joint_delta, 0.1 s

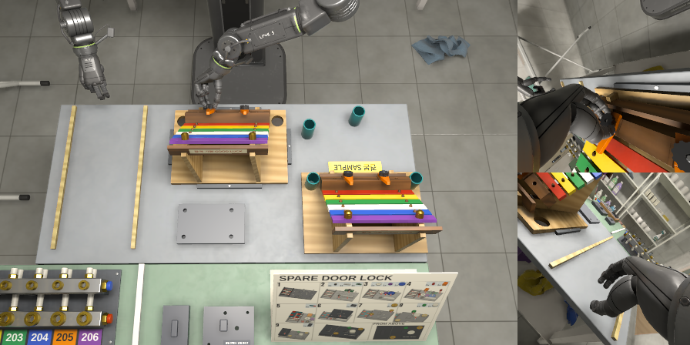R joints -18 72 -2 116 49 -39 22, 449 -373 90, 10 0 -100, 98 20 10, 30, tips 13 18 104, 20 61 105, 5 61 106, -8 34 56, -18 33 50. L joints 87 17 -117 102 43 -38 -28, 501 -56 93, 77 -1 -63, 39 80 46, 17, tips 12 -23 104, 19 -52 105, 5 -53 104, -9 -35 47, -18 -35 43. Torso joints 759. Base. Camera 1126 77 1246, -34 1 -94, 1 100 0

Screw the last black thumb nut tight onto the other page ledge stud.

R506499494499499499501499t500500500i500499500m500500500r500500500l499500500 L580381452403827383057485t502485496i499504499m500506498r500500500l501501501 T501 B500500500
